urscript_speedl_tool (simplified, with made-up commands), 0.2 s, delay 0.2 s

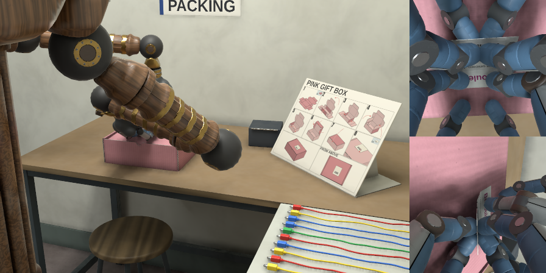R -206 514 1607, 34 59 73, 80 -59 10, 4, tips 0 -12 176, 12 0 176, 1 11 176, -12 0 176. L -179 515 1670, 2 100 6, -92 4 -39, 35, tips 0 28 179, 28 0 179, 0 -27 179, -28 0 179. Base. Camera 626, 0 32 95, 100 1 0

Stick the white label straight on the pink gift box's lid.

right: speedl(in_tool([0.000, 0.000, 0.000, 0.00, 0.00, 0.00]), a=5)
right: rq_move(255)
right: set_thumb([0.000, 0.000, 0.000])
right: set_index([0.000, 0.000, 0.000])
right: set_middle([0.000, 0.000, 0.000])
right: set_ring([0.000, 0.000, 0.000])
left: speedl(in_tool([-0.001, 0.001, 0.002, 0.02, 0.00, 0.00]), a=5)
left: rq_move(209)
left: set_thumb([0.000, 0.000, 0.000])
left: set_index([0.000, 0.000, 0.000])
left: set_middle([0.000, 0.000, 0.000])
left: set_ring([0.000, 0.000, 0.000])
set_base([0.000, 0.000, 0.00])
